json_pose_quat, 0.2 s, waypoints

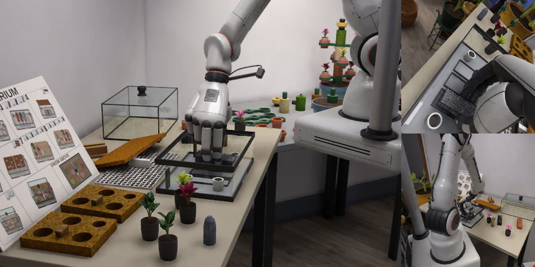R 297 370 49, 12 -11 -99, -53 84 -16, 32, tips 21 40 176, 33 93 178, 9 93 178, -14 61 80, -31 59 73. Base. Camera -673 1294 526, 71 -64 -30, -67 -75 0
{"arm": {"position": [0.297, 0.370, 0.049], "rotation": [0.044, -0.279, 0.957, -0.069], "gripper": 0.032, "thumb": [0.021, 0.040, 0.176], "index": [0.033, 0.093, 0.178], "middle": [0.009, 0.093, 0.178], "ring": [-0.014, 0.061, 0.080], "little": [-0.031, 0.059, 0.073]}, "base": [0.000, 0.000, 0.000]}

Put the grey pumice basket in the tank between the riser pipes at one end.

{"arm": {"position": [0.295, 0.369, 0.046], "rotation": [0.045, -0.277, 0.957, -0.069], "gripper": 0.017, "thumb": [0.022, 0.051, 0.173], "index": [0.033, 0.087, 0.177], "middle": [0.009, 0.087, 0.176], "ring": [-0.015, 0.061, 0.080]}}
